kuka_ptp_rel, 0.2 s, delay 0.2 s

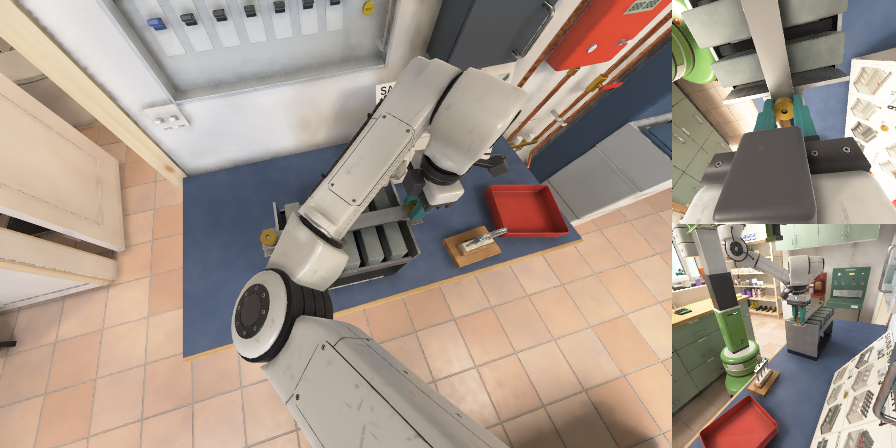R joints -62 57 77 111 -61 -112 -143, 730 39 237, 0 1 -100, 97 23 0, 27. Torso joints 532. Camera 502 197 650, 41 1 -91, 3 -100 0

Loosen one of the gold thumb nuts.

PTP_REL {A1 0.00, A2 -0.04, A3 -0.03, A4 -0.01, A5 0.02, A6 -0.03, A7 -0.31}
GRIP(42.4)
